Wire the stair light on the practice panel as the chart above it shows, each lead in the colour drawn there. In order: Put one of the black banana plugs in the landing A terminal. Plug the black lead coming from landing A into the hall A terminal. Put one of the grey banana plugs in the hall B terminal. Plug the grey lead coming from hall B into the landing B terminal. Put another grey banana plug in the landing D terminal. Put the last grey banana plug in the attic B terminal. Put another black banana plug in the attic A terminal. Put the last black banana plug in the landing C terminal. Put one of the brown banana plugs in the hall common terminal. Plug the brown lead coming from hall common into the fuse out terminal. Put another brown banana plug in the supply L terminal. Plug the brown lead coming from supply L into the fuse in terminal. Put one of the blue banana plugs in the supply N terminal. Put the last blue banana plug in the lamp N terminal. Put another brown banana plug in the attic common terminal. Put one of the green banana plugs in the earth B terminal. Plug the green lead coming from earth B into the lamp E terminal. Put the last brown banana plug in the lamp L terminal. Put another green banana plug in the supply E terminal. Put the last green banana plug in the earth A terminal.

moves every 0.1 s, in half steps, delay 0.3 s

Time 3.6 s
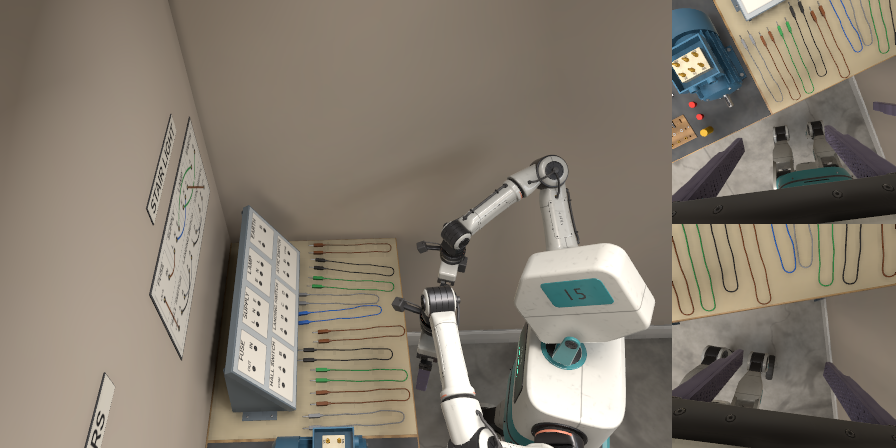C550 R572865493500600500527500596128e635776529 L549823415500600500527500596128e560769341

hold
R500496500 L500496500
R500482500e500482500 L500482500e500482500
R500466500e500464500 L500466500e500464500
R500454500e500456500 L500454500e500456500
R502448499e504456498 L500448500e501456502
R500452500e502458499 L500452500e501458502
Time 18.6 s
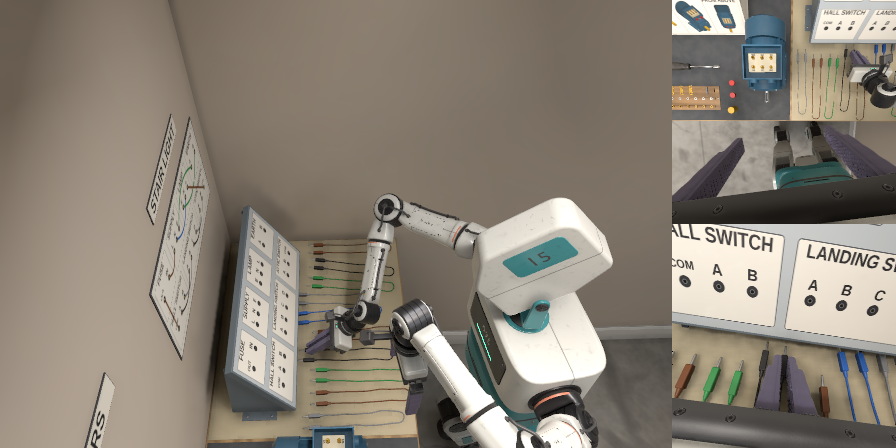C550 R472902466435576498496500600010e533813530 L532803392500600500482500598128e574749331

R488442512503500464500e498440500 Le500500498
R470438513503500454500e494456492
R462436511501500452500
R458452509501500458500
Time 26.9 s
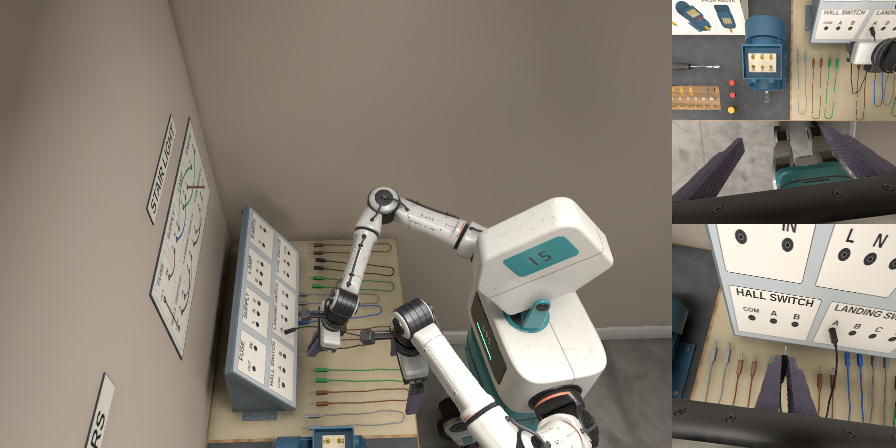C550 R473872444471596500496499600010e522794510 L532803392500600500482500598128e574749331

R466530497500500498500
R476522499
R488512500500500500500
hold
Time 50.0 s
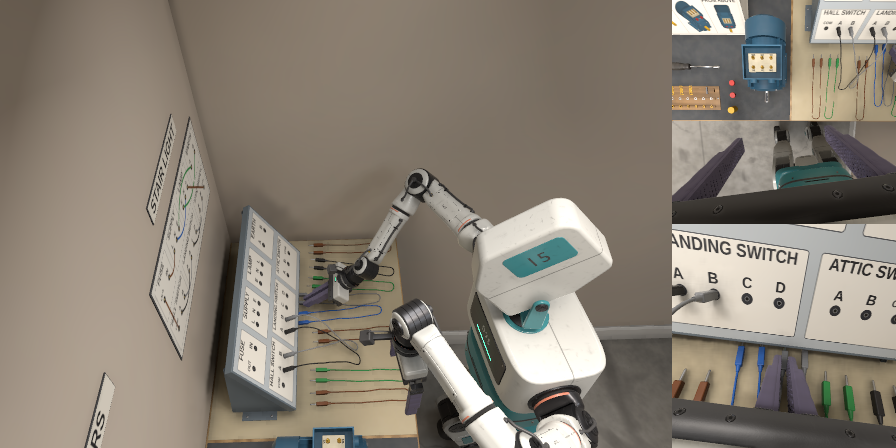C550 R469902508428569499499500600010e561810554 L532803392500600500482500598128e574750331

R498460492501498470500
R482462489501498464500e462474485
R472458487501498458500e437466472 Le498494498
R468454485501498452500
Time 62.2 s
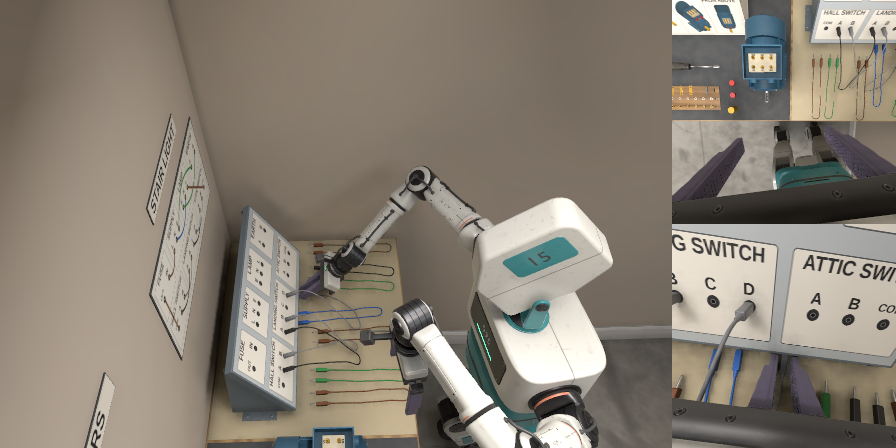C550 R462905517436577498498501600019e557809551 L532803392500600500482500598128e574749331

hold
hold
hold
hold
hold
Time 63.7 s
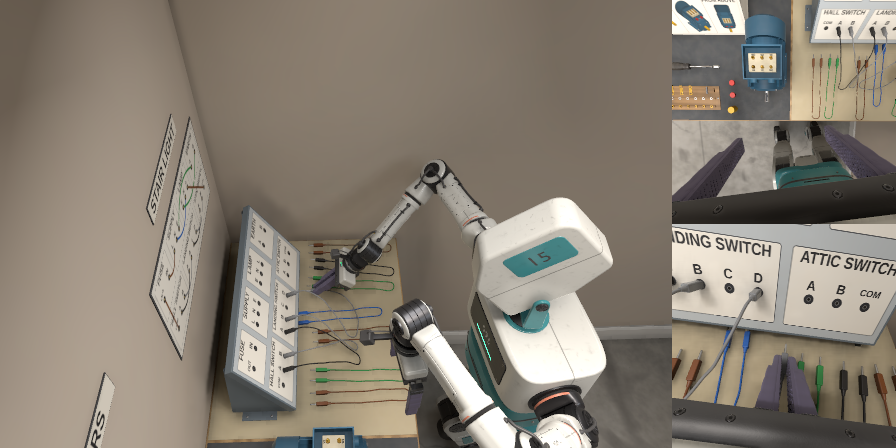C550 R476898518436577498498500600010e568807557 L532803392500600500482500598128e574749331

R461452543501498462500
R449444551503500456500e417474468 Le500500500
R443446546501498456500
R441462534501498464500
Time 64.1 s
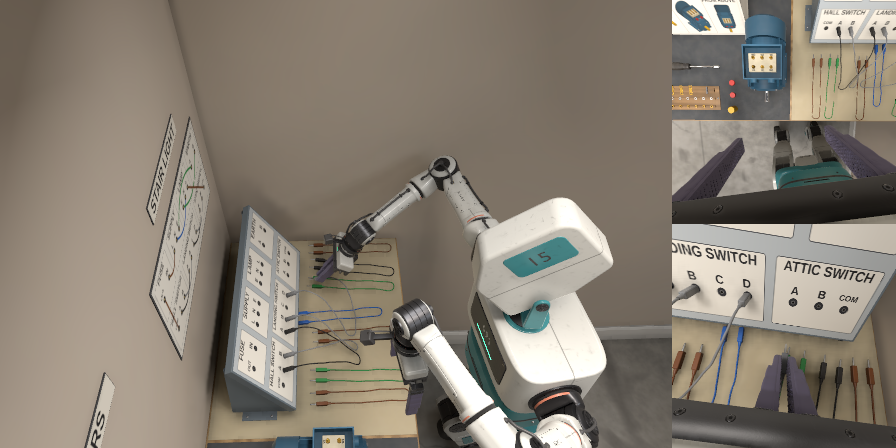C550 R476889525451587499497500600010e574806559 L532803392500600500482500598128e574749331

R449486519501500476500
R458504511502500488500
R474510505502500496500
R490506502
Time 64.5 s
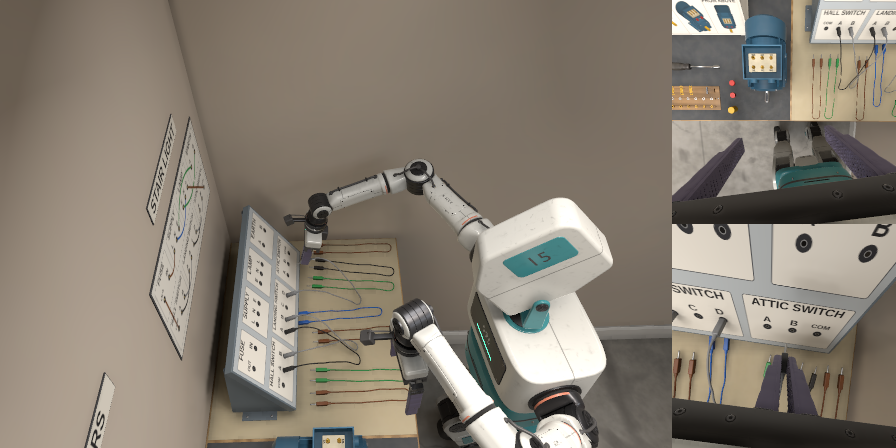C550 R463879534481598499496501600010e549800546 L532803392500600500482500598128e574749331

R498500502500500500500
hold
hold
R500502502
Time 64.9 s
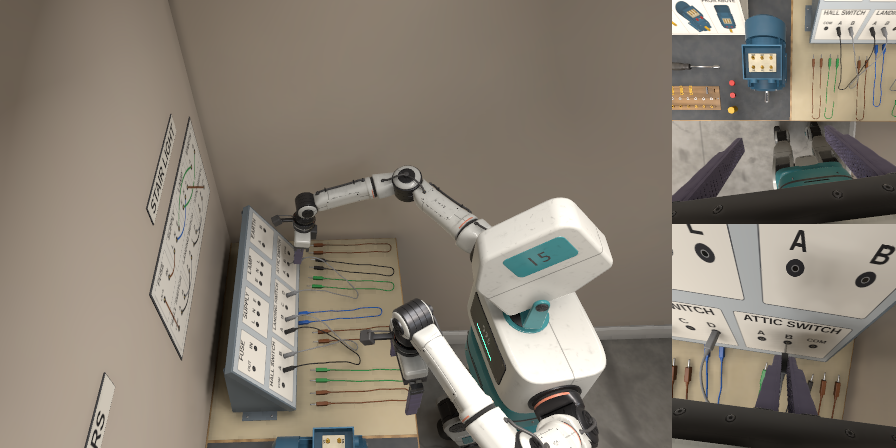C550 R459880534483599499496500600010e544800543 L532803392500600500482500598128e574749331

hold
R492506500
R482512501
R478514499
R478514499500500502500
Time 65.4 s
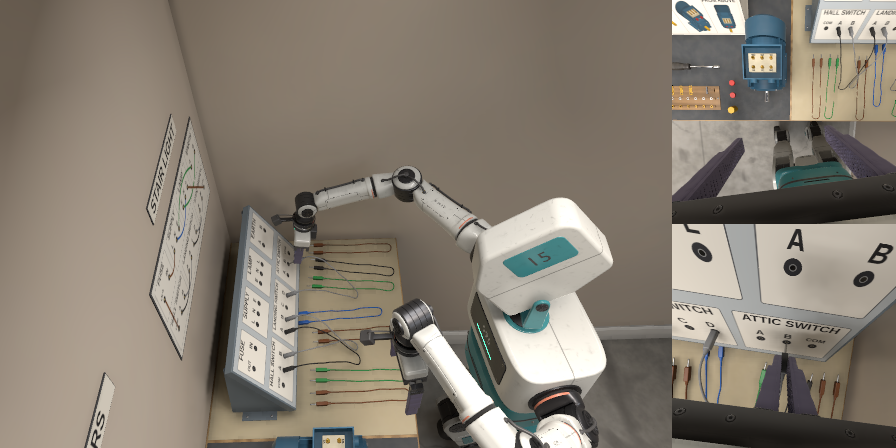C550 R459880535483599499496500600010e544800543 L532803392500600500482500598128e574749331

R476516499500500506500
R474516501500500508500
R478516501
hold
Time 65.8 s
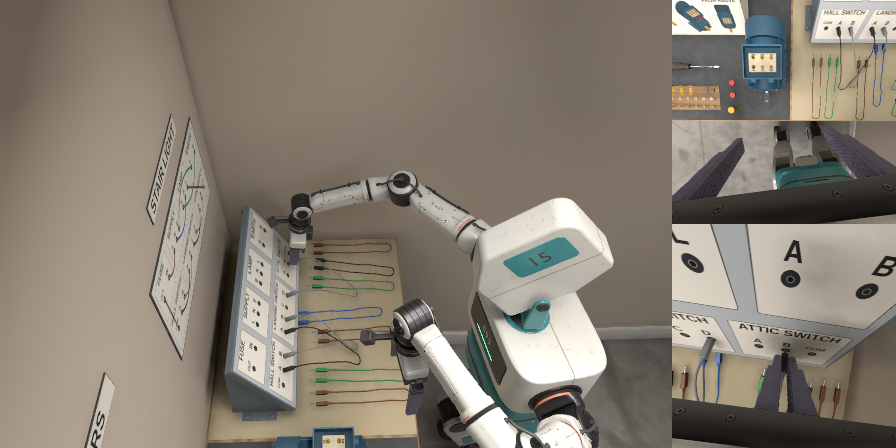C550 R456883535483599499496500600010e541802539 L532802392500600500482500598128e574749331

hold
R492506500500500502500
R500502502500500500500
R502500500500500500500
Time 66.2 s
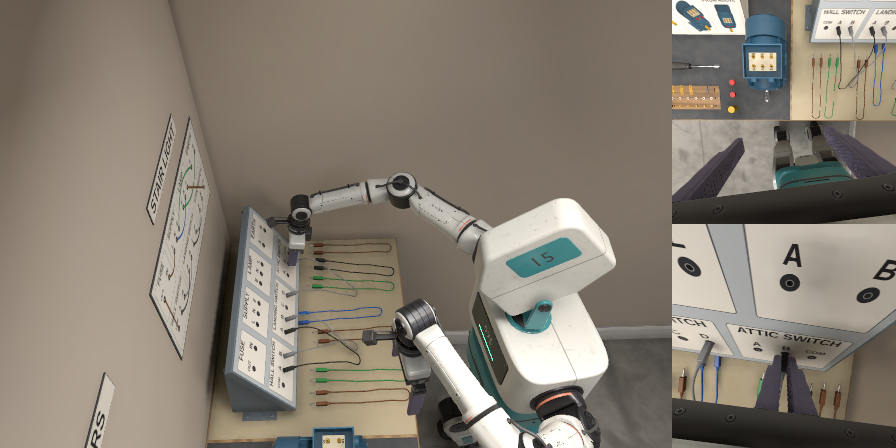C550 R455883535482598499496500600010e540802538 L533802392500600500482500598128e574749331

R502500500500500500514
hold
hold
hold
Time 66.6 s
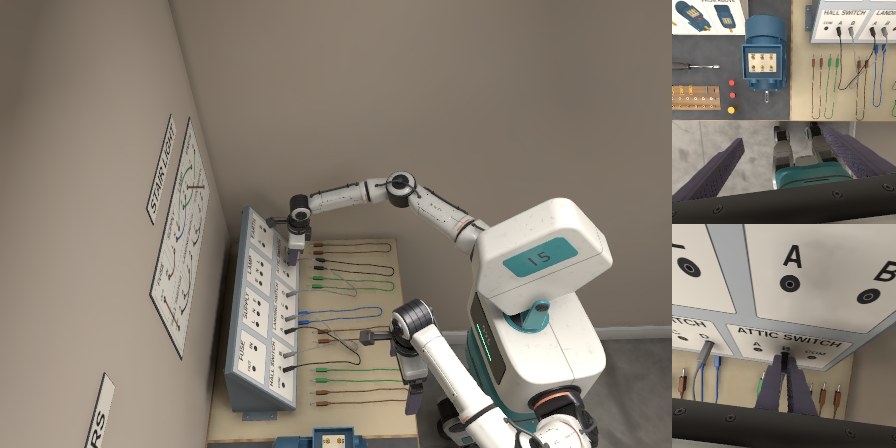C550 R455883535483599499496500600010e540802539 L532803392500600500481500598128e574750331

R502498502
R508486502
R518472501
R536458503500502504500e543476537
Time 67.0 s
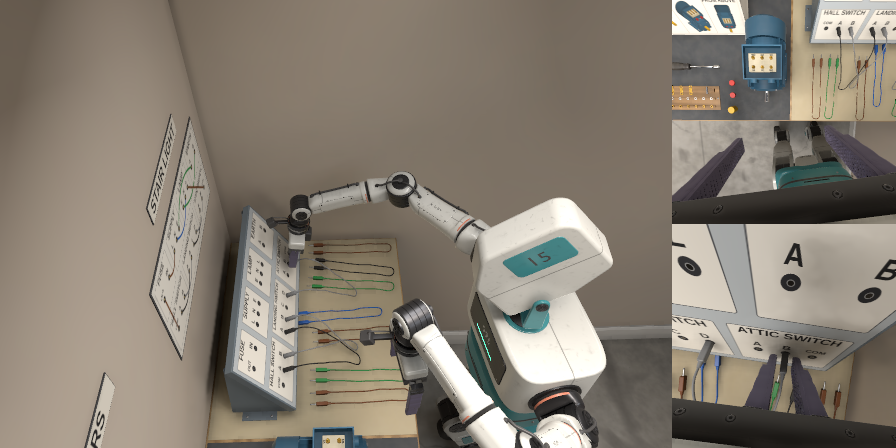C550 R455883535483599499496500600024e540802539 L532802392500600500482500598128e574749331

R554452508500504510476
R570464516501506520500
R581480520501508528500
R587486520501510532500
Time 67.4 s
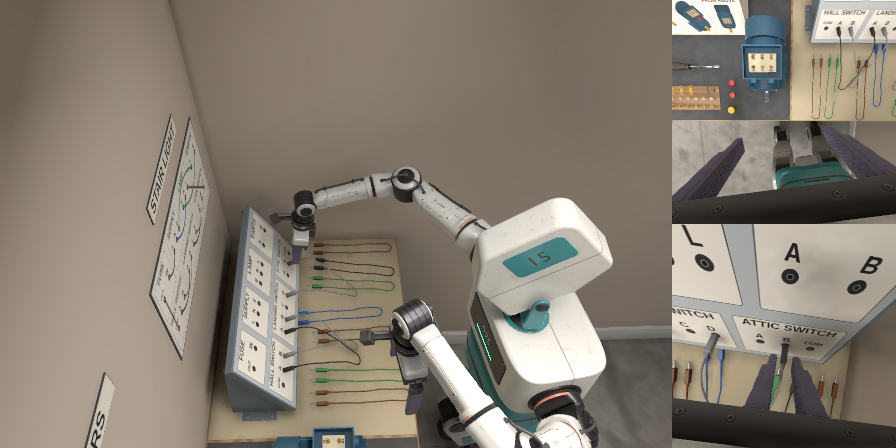C550 R459878535482598499497500600024e546799544 L532803392500600500482500598128e574750331

R591488517501510536500
R578504516501510534500
R558524514501510530500
R526550509501508526500e570522498
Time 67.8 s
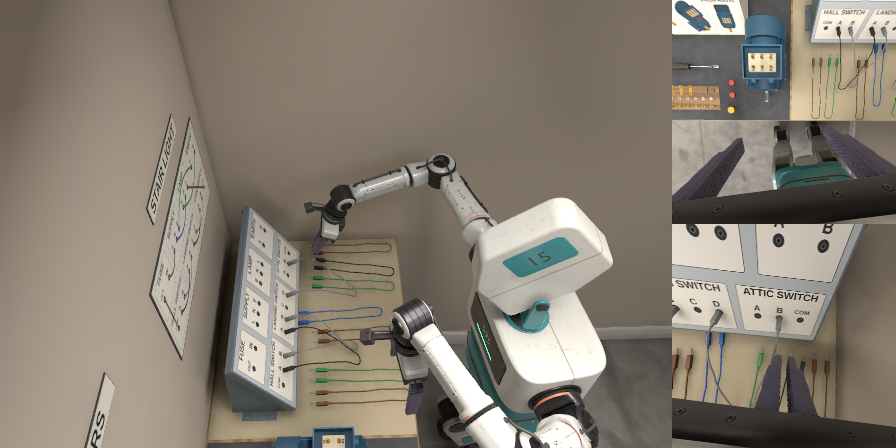C550 R476871539462592503503499600000e574804559 L532803392500600500482500598128e574750331

R496574506501506520500e518514497
R472580507500504512500e470488503
R460578507500502506520e432472502
R464562505e430474500
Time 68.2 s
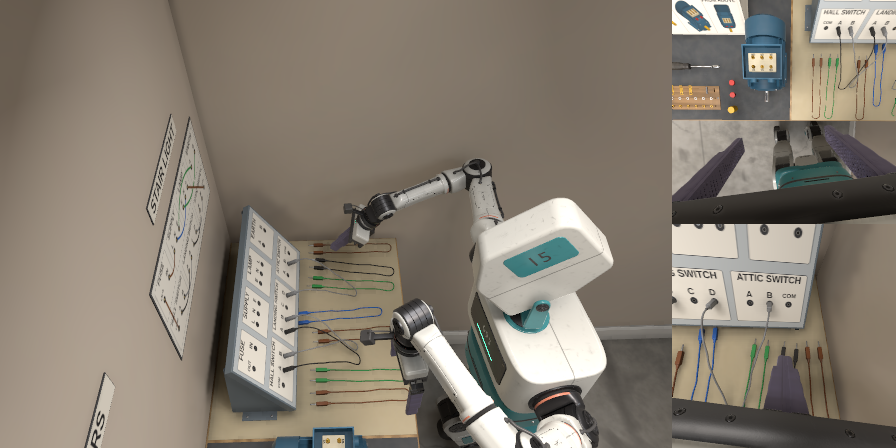C550 R489876543441580507511499599000e599811561 L532802392500600500482500598128e574749331

R474540503e450484497
R486520500
hold
R500500502
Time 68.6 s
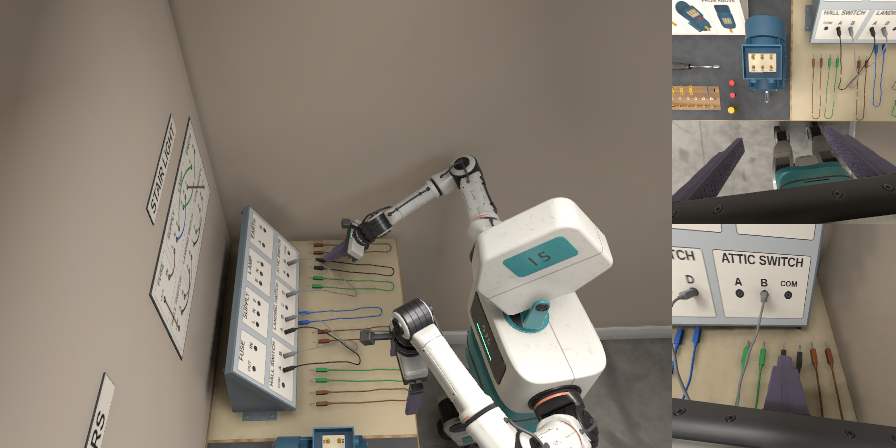C550 R482892544436577508513500599000e588807561 L532803392500600500482500598128e574749331

hold
hold
hold
R492510502500498500500
R484520502
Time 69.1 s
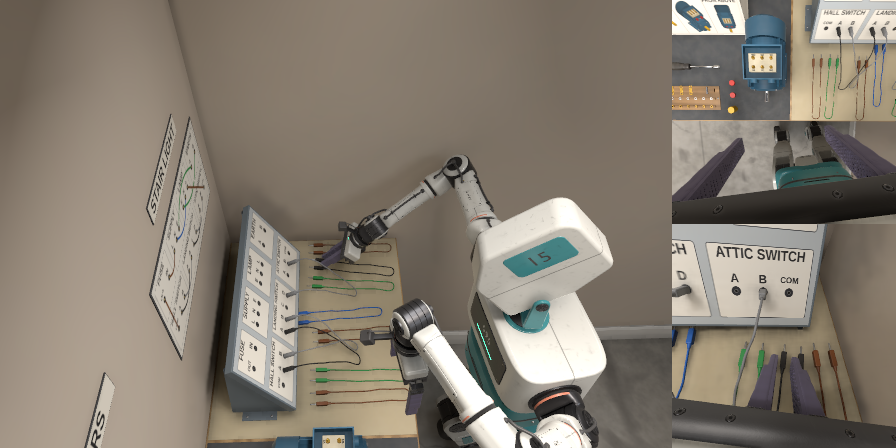C550 R480895544436577509513500599020e585807561 L532803392500600500482500598128e574749331

R478530503
R476536503500498500500
R482534503
R492528500
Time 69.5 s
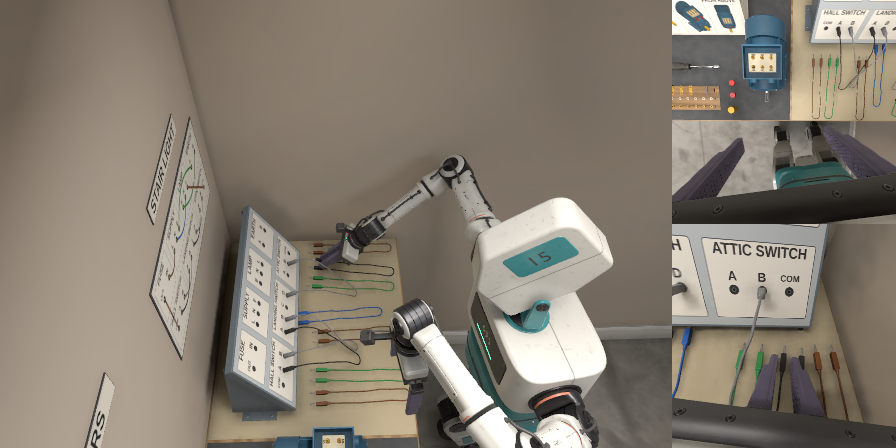C550 R478898544436577508512500599020e582807561 L532803392500600500482500598128e574749331

R496514500
hold
hold
R500500500500500500480
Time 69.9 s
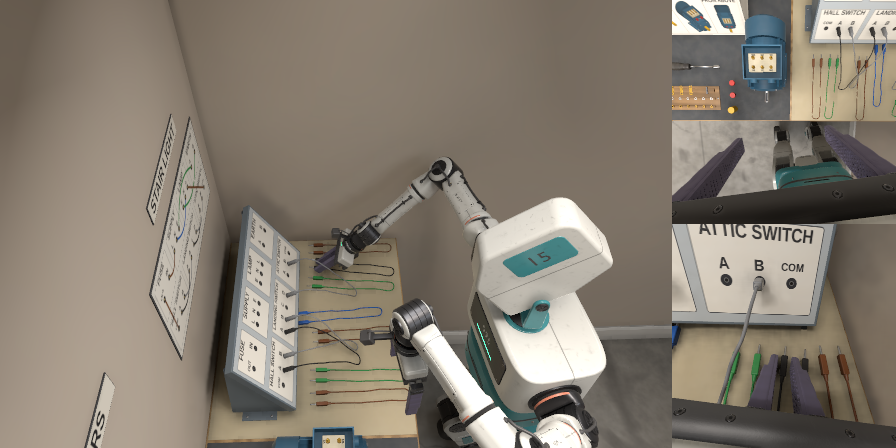C550 R474905544436577507511500599020e574807559 L532803392500600500482500598128e574749331

hold
hold
hold
hold
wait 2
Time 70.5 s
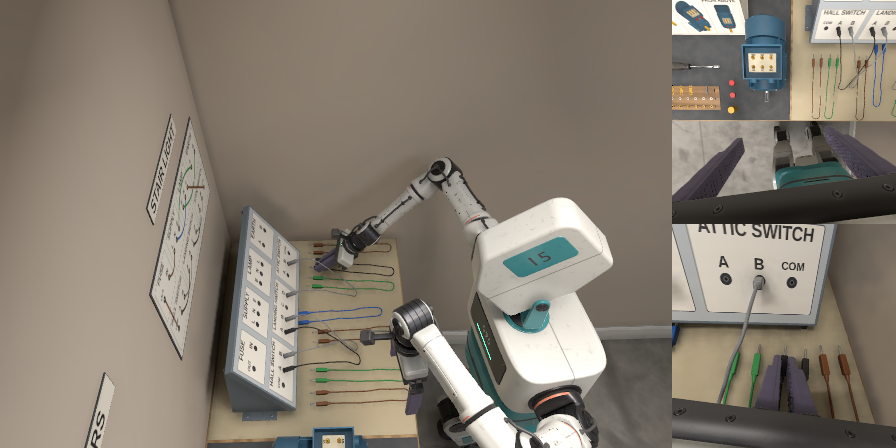C550 R474905545436577507511500599010e574807559 L532803392500600500482500598128e574749331

hold
R506484500
R514466500
R530446495
R546432493500500498500
R546418487500498492500
R533412479499494482500
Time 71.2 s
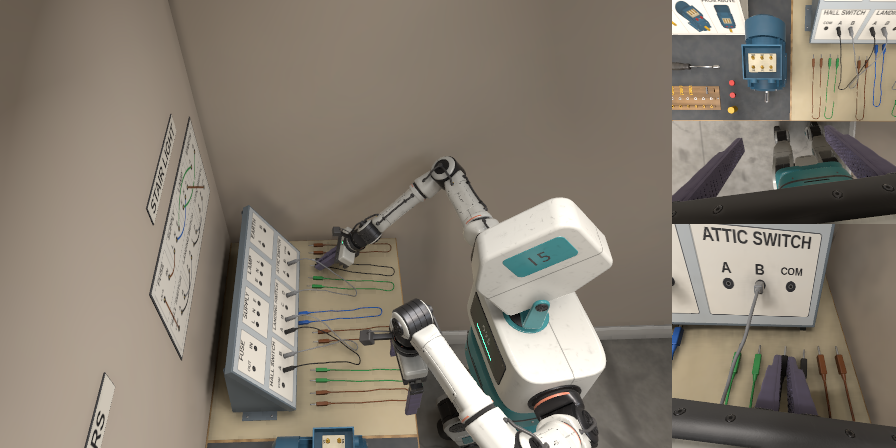C550 R476901545436577507512500599010e577807560 L532803392500600500482500598128e574749331

R503416466499490468500
R473426453497488456500
R446448439497486454500
R432472432499486458500
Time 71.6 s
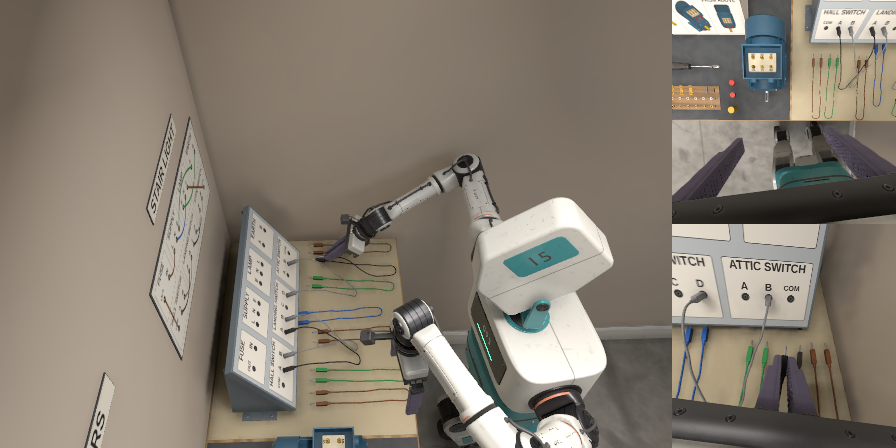C550 R485881541444582506509499600010e589806561 L532802392500600500482500598128e574749331

R432496442499490466500
R439512458499494478500
R447526477500498488500
R454534489500498494500
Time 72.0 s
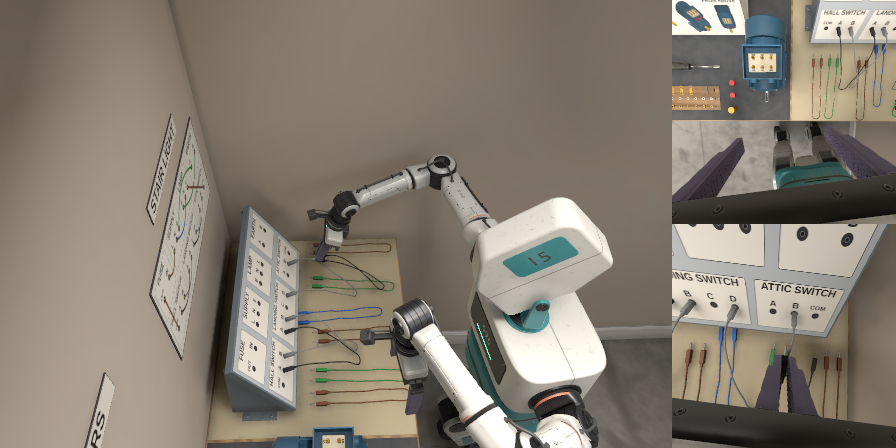C550 R475872530470595500499500600010e566803556 L532803392500600500482500598128e574749331

R464532497
R474524499502500500500
R486512500
hold
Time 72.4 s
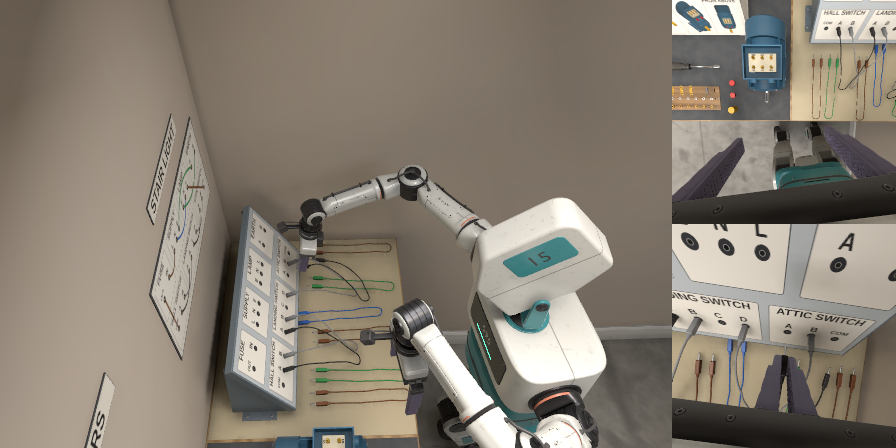C550 R463877523483598499496501600010e547803545 L532803392500600500482500598128e574749331

hold
hold
hold
R496502500
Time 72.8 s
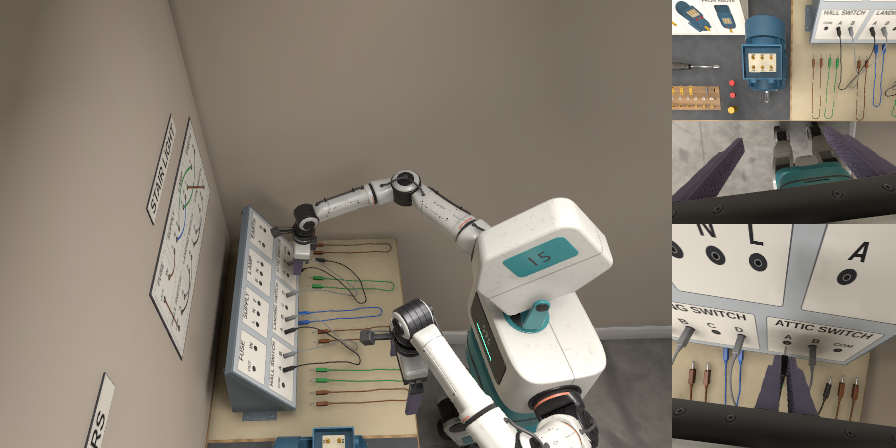C550 R460880523483599499496500600010e543804542 L532803392500600500482500598128e574749331

R492504500
R488508500
R484510500
R480512499
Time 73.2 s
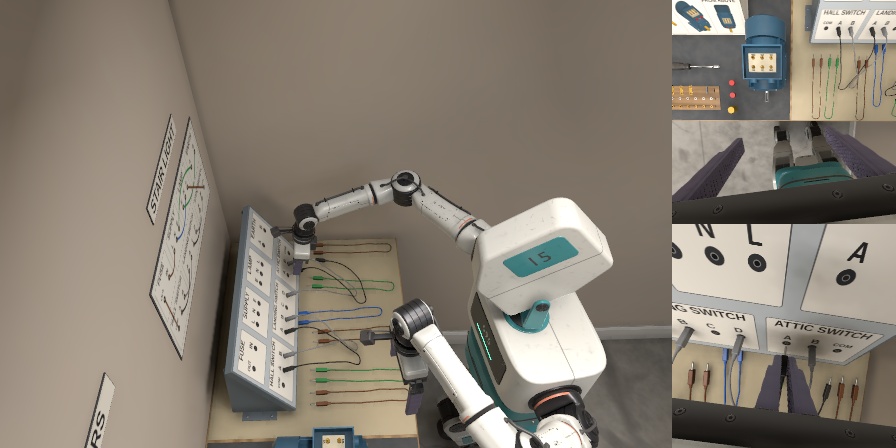C550 R459881523483598499496500600010e543804541 L532803392500600500482500598128e574749331

R478512499
R476514499500500504500
R476516499500500506500
R476514499
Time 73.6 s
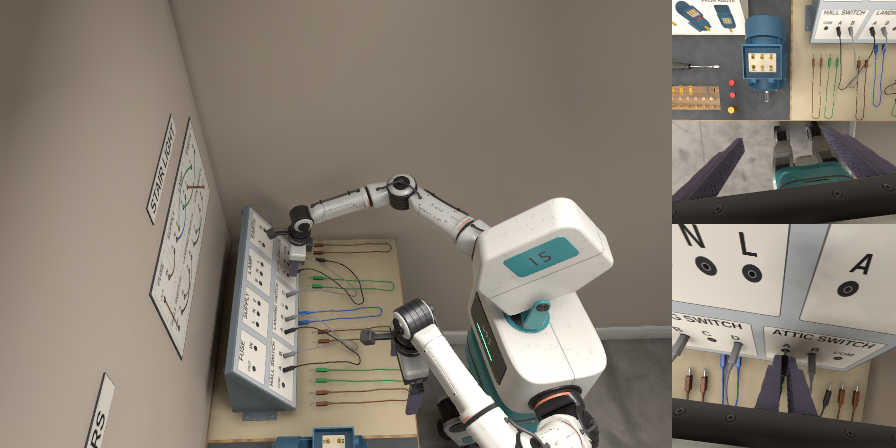C550 R456883523483599499496500600010e540805539 L532802392500600500482500598128e574749331

R482510499500500506500
hold
hold
R492504500498500502500
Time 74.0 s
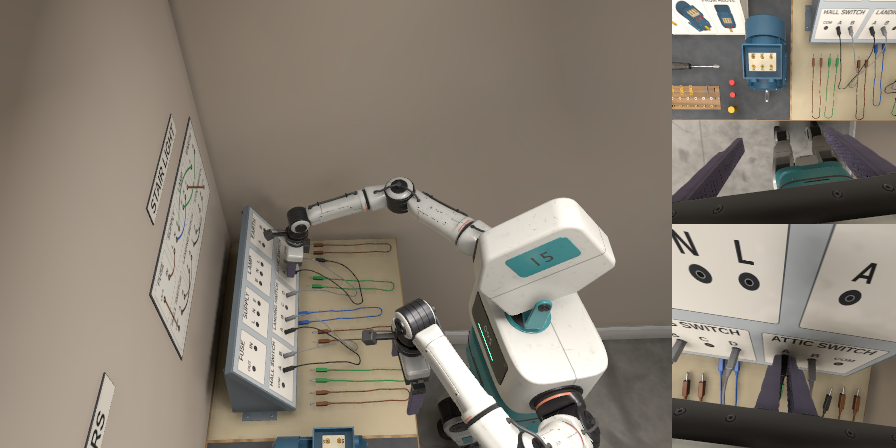C550 R454884523483599500496500600010e538806537 L533802392500600500482500598128e574749331

R500500500500500500500
R502498500500500500500
R502498498500500500514
hold
hold
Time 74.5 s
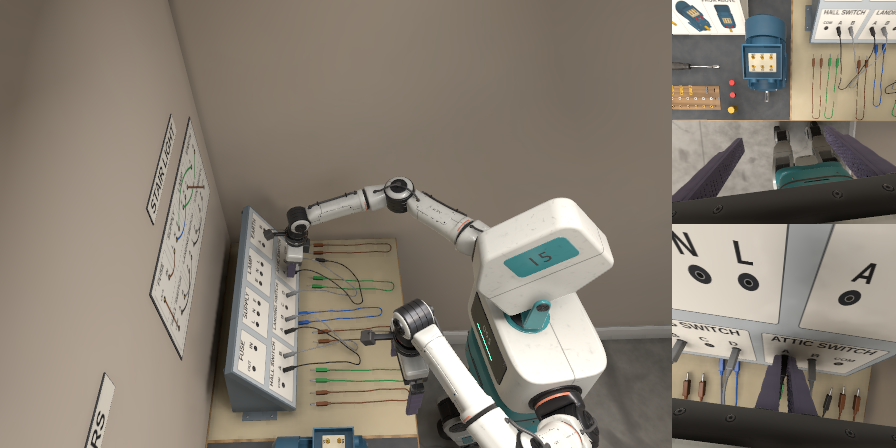C550 R454884523483599500496500600010e539806537 L532803392500600500482500598128e574750331

hold
R502498502
R508488502
R518474501
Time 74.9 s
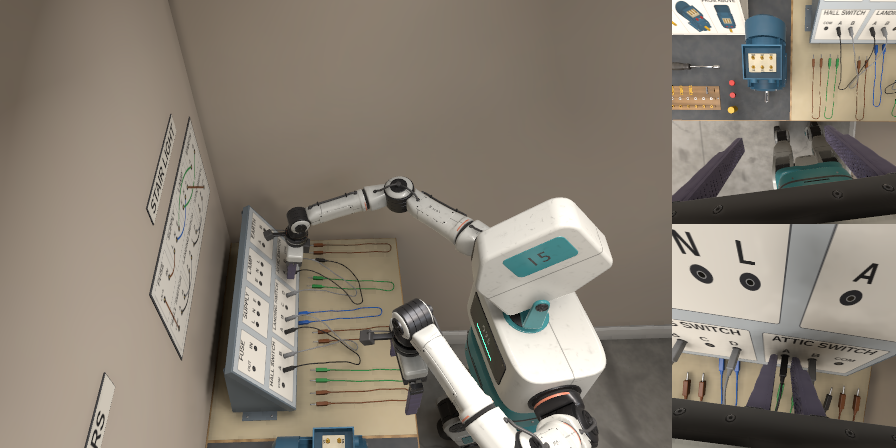C550 R454883523483599500496500600024e539806537 L532802392500600500482500598128e574749331

R532458509500502504500e539478537 Le500500500
R545452519500506510476
R557464534503514522500
R563480550505522532500
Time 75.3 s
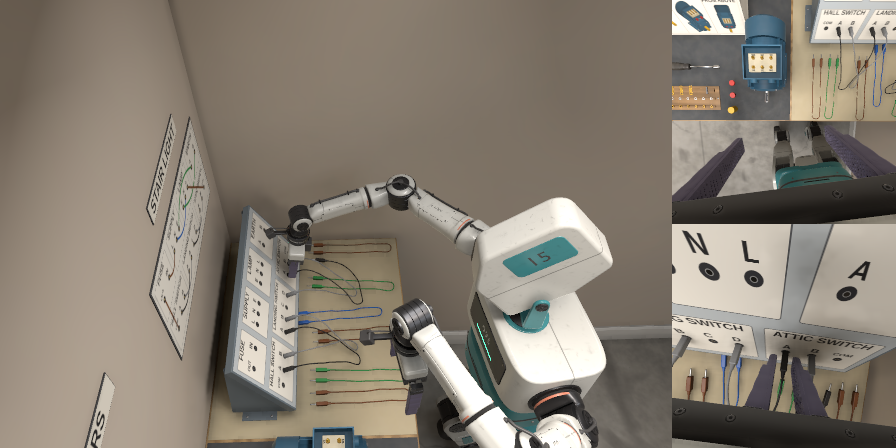C550 R456881523483599500496500600024e541804539 L532803392500600500482500598128e574749331

R570492558505526538500
R576504560503524540500
R576522560503522538500
R570538558503520532500
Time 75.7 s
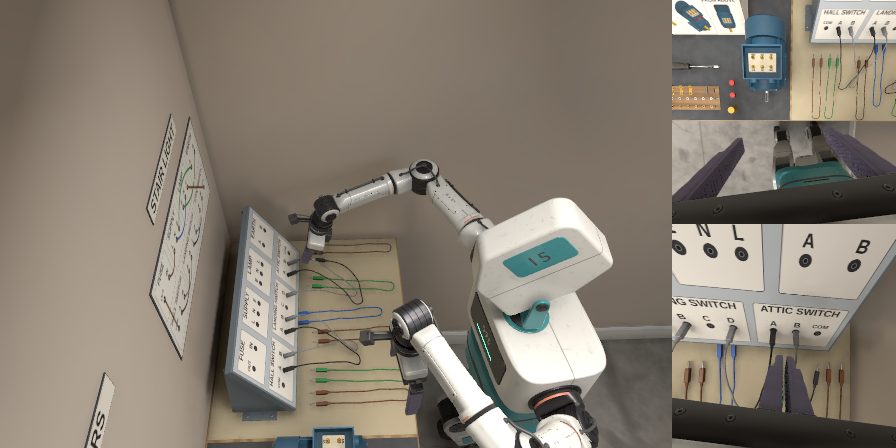C550 R468873531467594505507497600000e560803554 L532803392500600500482500598128e574749331

R547550549503514522500e574506506 Le500500500
R521560539502510514500e530510499
R489566528502506508500e482506499
R469566519500502502524
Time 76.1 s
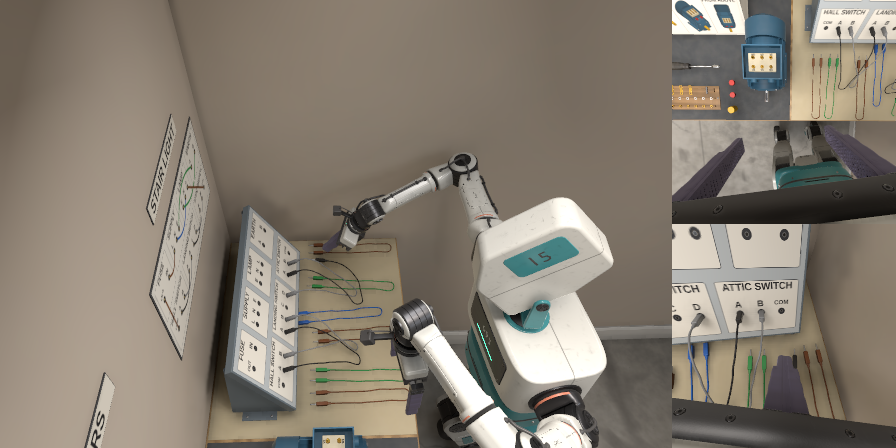C550 R484877544444581515525499597000e590805562 L532802392500600500482500598128e574749331

R468552511500500500500
R480532509
R492514504
hold
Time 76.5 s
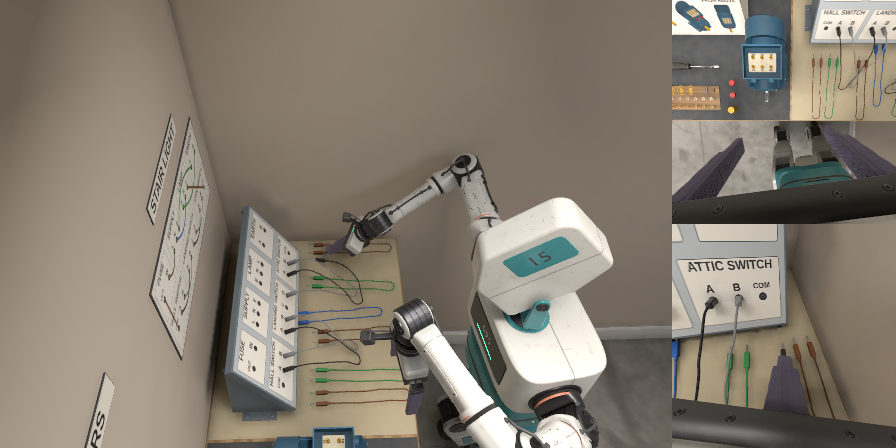C550 R483891551439577519530500596000e588806561 L532803392500600500482500598128e574749331

hold
hold
hold
R492510502
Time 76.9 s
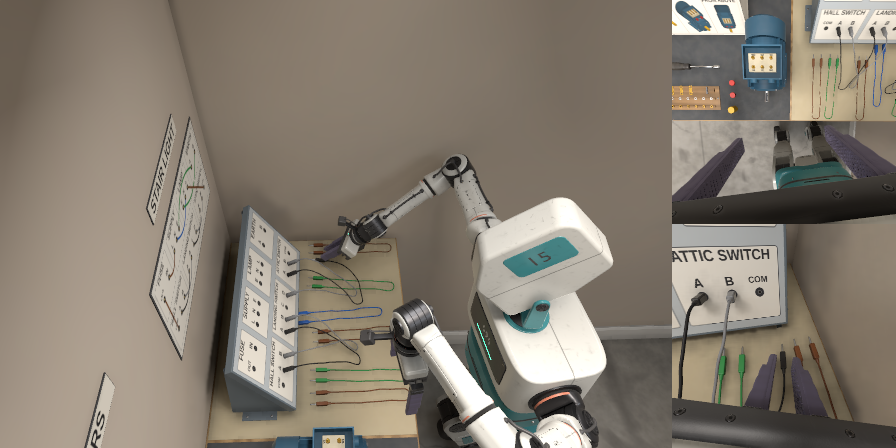C550 R481895552439577519529500596024e584806561 L532803392500600500482500598128e574749331

R484520504
R478530507500498500500
R478536507
R484534506
R492526502
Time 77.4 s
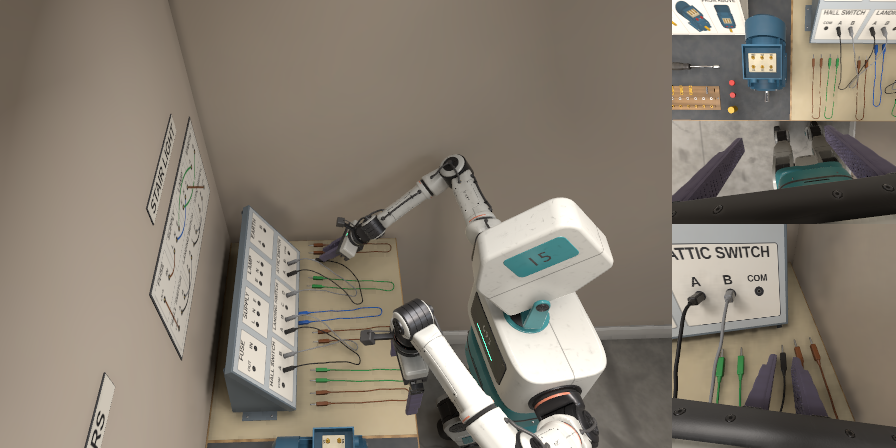C550 R478898552439577519529500596024e579806560 L532803392500600500482500598128e574749331

R498514500
hold
hold
R500500500500498500476
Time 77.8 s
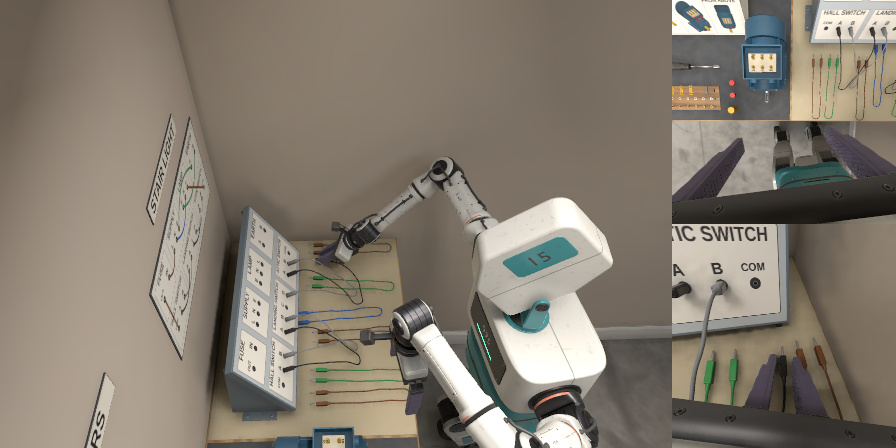C550 R476904553439577518529500596024e574807559 L532803392500600500482500598128e574749331

hold
hold
hold
hold
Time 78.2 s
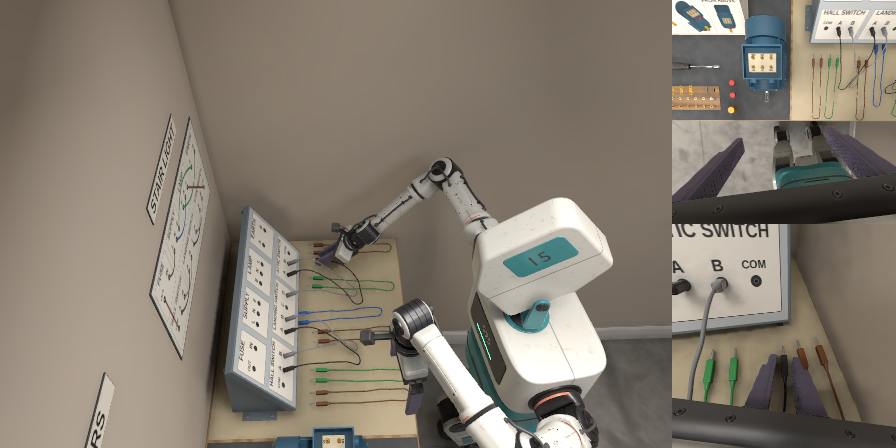C550 R475905553438577518528500596024e574807559 L532803392500600500482500598128e574749331

hold
hold
hold
R506484500
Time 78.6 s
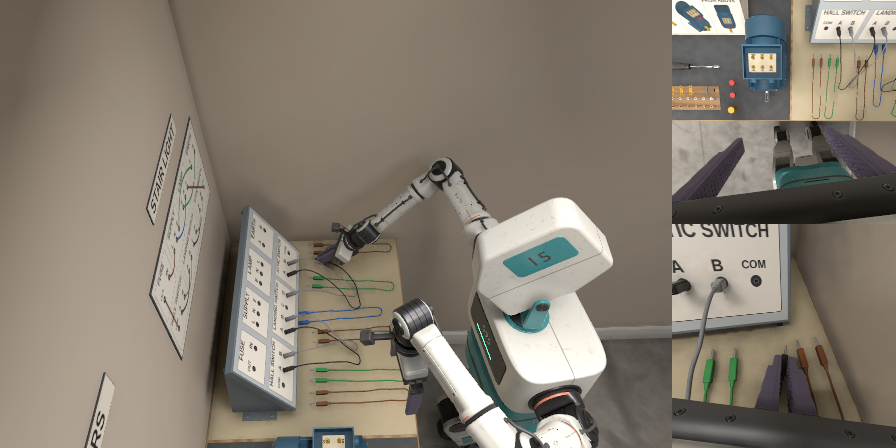C550 R475905553438577518528500596010e574807559 L532803392500600500482500598128e574749331

R514466498
R530446491
R546430483500500498500
R547422469500498494500
R535420453498492488500
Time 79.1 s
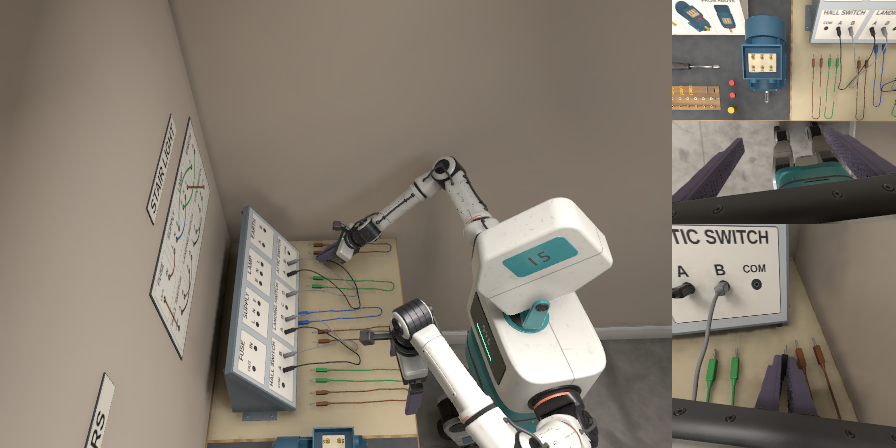C550 R478900553438577518528500596010e581806560 L532803392500600500482500598128e574749331

R510426434497486478500
R490436414497482470500
R477448401495480468500
R471462397495482468500
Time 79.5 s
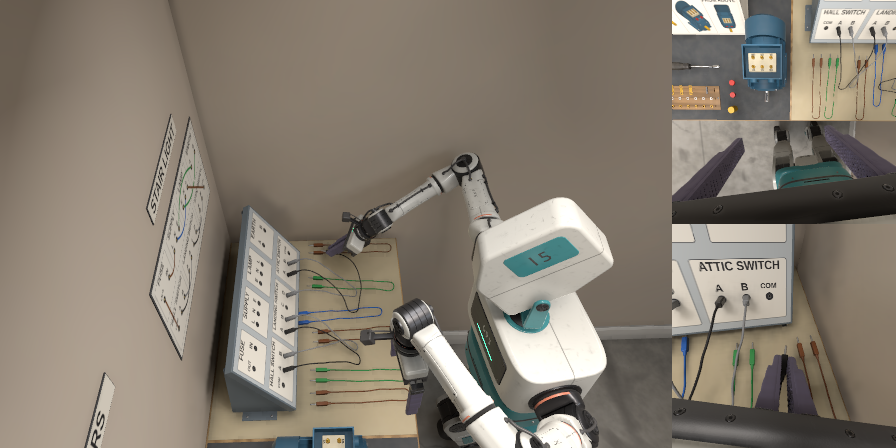C550 R486884546441579516526500597010e591805562 L532803392500600500482500598128e574749331

R465476395497484474500
R463486393497486478500e387482457 Le500500500
R461494393497488480500
R461498397497488482500
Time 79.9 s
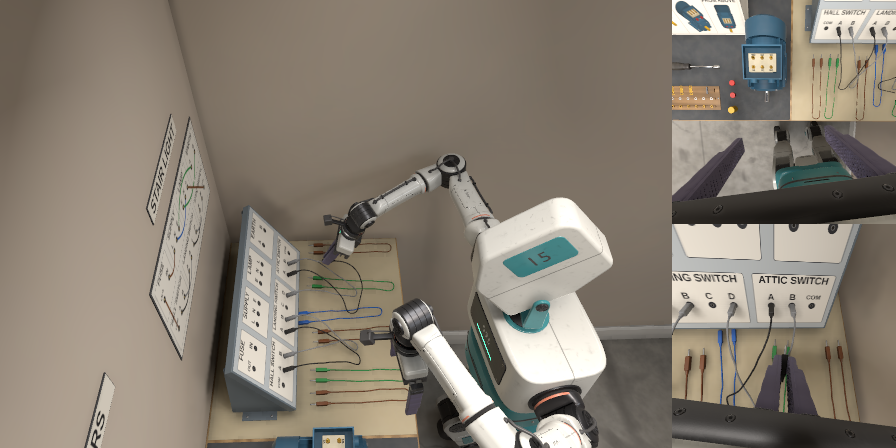C550 R482873526460591507512498599010e575804559 L532803392500600500482500598128e574749331

R462510413498490484500
R458518435498492488500
R455528461498494492500
R455534481498496496500
